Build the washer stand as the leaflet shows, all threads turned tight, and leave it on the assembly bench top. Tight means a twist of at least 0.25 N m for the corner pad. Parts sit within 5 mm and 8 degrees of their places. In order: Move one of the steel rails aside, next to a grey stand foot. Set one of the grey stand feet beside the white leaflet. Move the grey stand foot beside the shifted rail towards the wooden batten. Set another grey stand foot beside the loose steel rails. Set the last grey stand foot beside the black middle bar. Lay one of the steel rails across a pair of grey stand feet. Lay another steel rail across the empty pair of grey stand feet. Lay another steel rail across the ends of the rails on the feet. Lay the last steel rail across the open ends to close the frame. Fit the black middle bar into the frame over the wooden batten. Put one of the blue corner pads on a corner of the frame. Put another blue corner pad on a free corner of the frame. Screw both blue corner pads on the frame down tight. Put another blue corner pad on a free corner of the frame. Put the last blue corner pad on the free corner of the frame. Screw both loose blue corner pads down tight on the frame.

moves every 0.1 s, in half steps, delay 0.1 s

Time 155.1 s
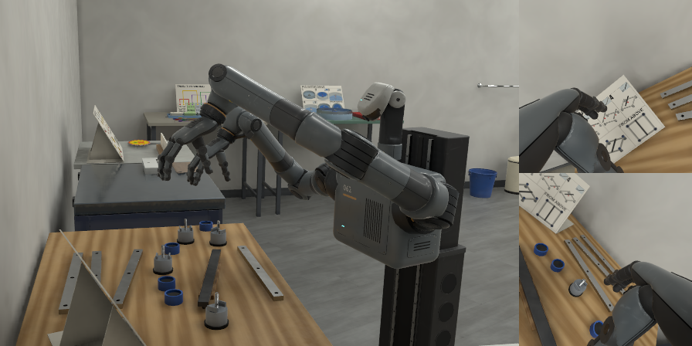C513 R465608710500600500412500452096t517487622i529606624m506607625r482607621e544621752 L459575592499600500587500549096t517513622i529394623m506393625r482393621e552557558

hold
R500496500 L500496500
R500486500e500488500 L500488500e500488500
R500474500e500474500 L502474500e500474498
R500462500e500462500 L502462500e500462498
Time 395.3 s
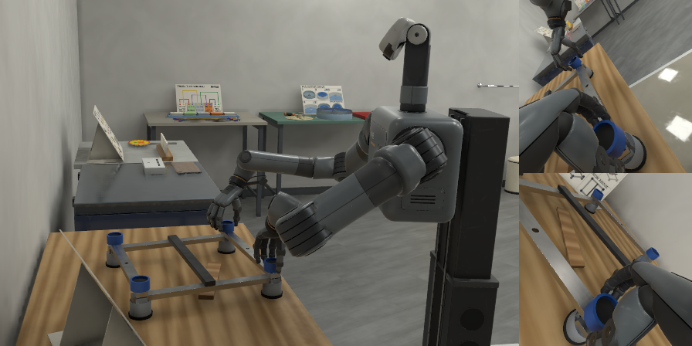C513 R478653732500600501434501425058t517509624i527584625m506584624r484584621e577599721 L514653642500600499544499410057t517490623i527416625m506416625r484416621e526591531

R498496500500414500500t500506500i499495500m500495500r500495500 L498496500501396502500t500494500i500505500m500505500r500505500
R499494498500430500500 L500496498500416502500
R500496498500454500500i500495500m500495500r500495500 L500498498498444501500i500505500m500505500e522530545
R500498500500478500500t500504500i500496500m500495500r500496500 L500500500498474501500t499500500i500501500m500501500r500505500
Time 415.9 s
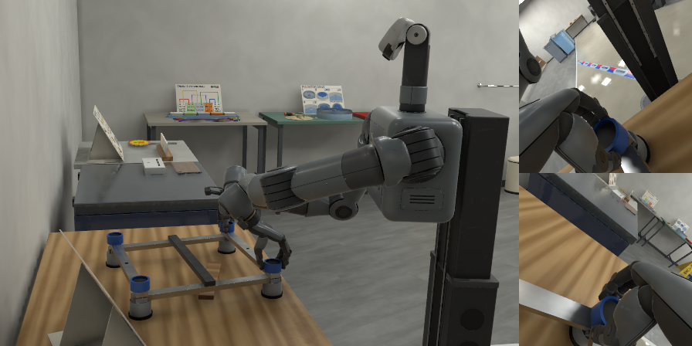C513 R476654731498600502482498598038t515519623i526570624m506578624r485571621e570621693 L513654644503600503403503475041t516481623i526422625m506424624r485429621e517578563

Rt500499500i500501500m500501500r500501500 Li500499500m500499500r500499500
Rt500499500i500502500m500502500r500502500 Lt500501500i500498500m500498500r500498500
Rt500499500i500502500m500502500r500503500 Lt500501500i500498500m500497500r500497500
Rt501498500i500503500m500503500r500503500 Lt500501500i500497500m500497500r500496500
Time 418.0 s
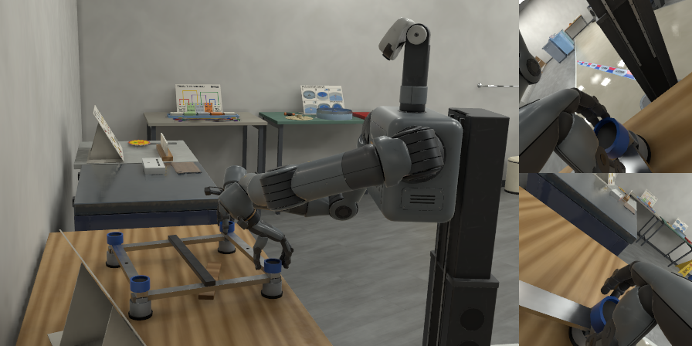C513 R476654731498600502483498599062t517507623i527585624m506586625r484586621e570621693 L513654644503600503403503475062t517493623i527414625m506414624r484414621e517578563

R500480498 L500482498
R500458498t500498500i500503500m500502500r500502500 L500460498t500502500i500497500m500497500r500497500
R500432500t500492500i501509500m500508500r499508500 L500432500t500508500i501492500m500491500r499492500
R502412500t500492500i501509500m500508500r499509500 L504414501t500508500i501492500r499491500e486454482
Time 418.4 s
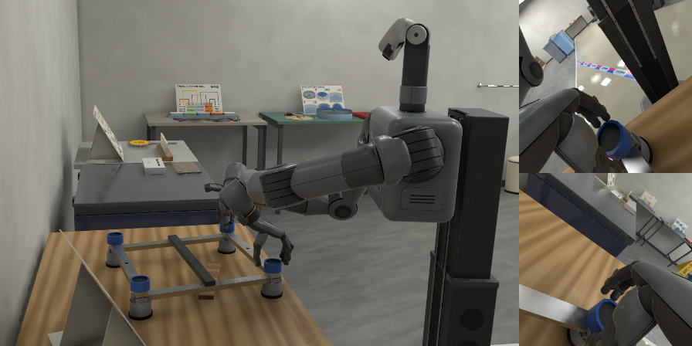C513 R476650731498600502483498599063t517507623i527586624m506587625r484586621e569620693 L513650644502600503403503475063t517493623i527414625m506414624r484414621e516576562

R513398499e487486519 L516402500
R529396499e495486521 L529400499
R548412499m500501500 L548414499i500499500
R562434499 L562434499
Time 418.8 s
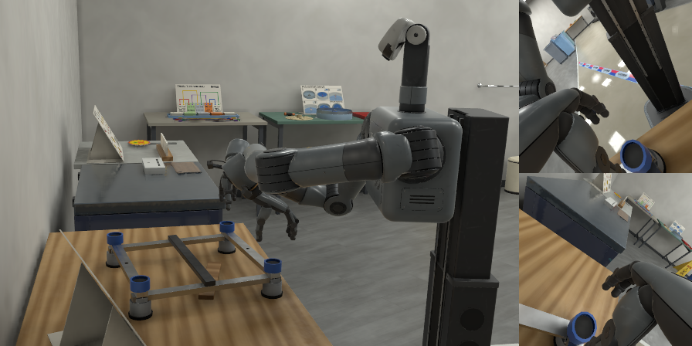C513 R478630731498600502483498599079t516499624i528594624m506594625r483595621e567618697 L516630644502600503403503475078t516501623i528406625m506406624r483405621e513566557

R558458498 L556458497
R543476500 L541476500
R520492501 L520490501
L506498500
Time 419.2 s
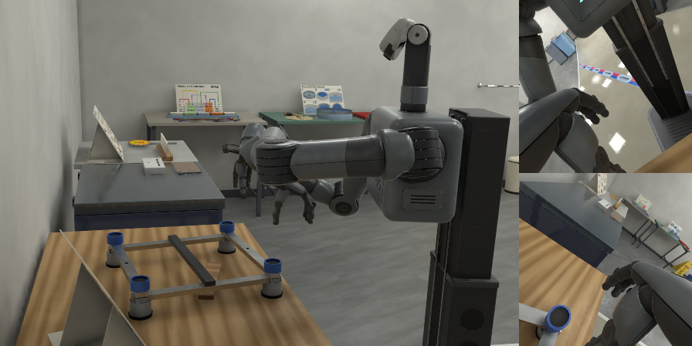C513 R491619730498600502483498599080t516499623i528595624m506595625r483595621e573619698 L529619644502600503403503475079t516501623i528405625m506405624r483405621e513561554

hold
R499500498
hold
R502498500
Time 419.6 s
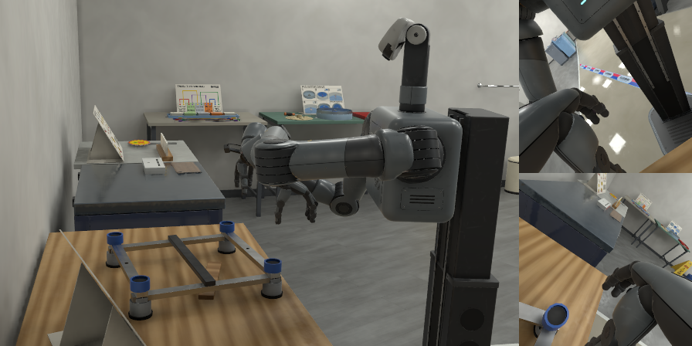C513 R490619730498600502483498599080t516499623i528595624m506595625r483595621e573619698 L529619644502600503403503475079t516501623i528405625m506405624r483405621e513561554

hold
hold
hold
hold
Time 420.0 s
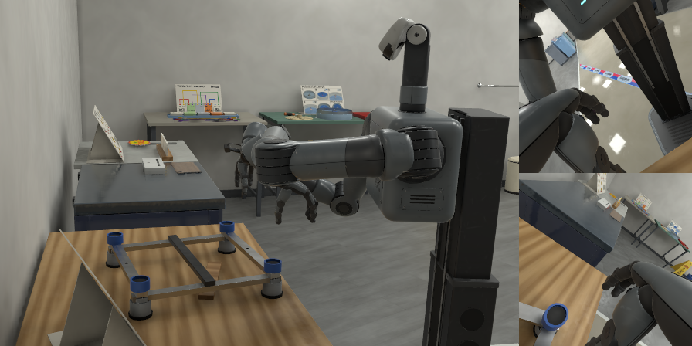C513 R491619730498600502483498599080t516499623i528595624m506595625r483595621e573619698 L529619644503600503403503475079t516501623i528405625m506405624r483405621e513561554

hold
hold
hold
hold
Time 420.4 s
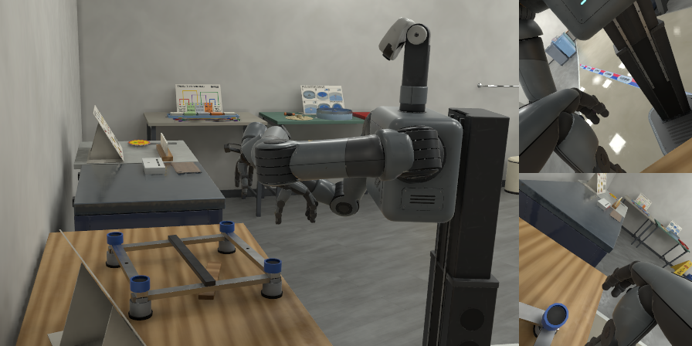C513 R491619730498600502483498599080t516499623i528595624m506595625r483595621e573619698 L529619644503600503403503475079t516501623i528405625m506405624r483405621e513561554

hold
hold
hold
hold
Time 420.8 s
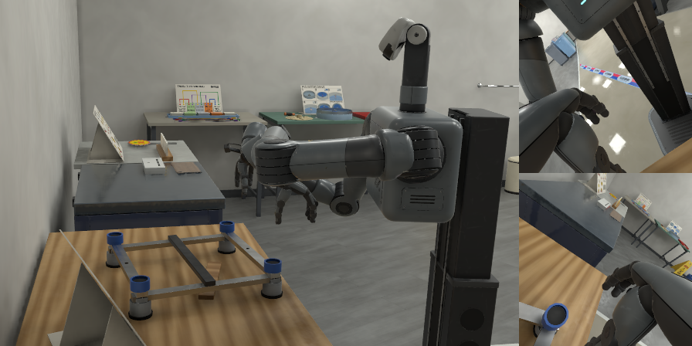C513 R491619730498600502483498599080t516499623i528595624m506595625r483595621e573619698 L529619644503600503403503475079t516501623i528405625m506405624r483405621e513561554

done
